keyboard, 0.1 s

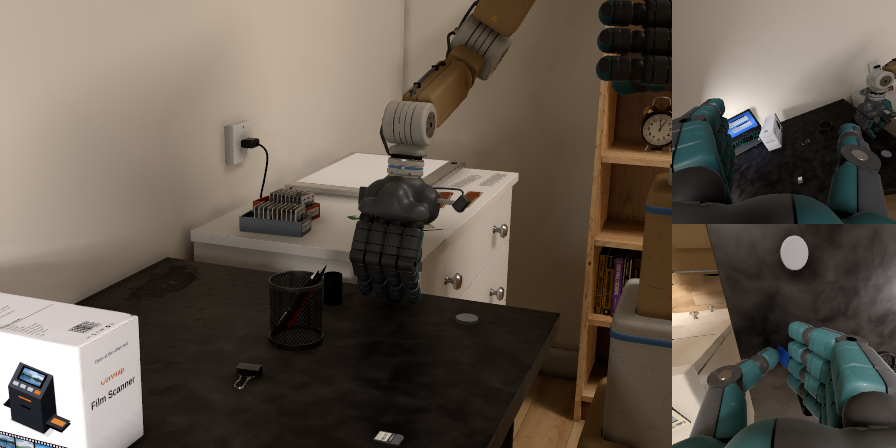R 99 506 1453, -8 98 -16, -46 -18 -87, 12, tips 0 -21 181, 43 17 183, 14 17 183, -14 17 183, -43 17 183. L 316 91 1007, -93 7 35, 35 39 85, 156, tips 0 97 180, 43 -93 183, 14 -93 183, -14 -93 183, -43 -93 183. Camera 1282, 0 27 96, 100 0 0

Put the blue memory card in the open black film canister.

R> w1 e2 x1
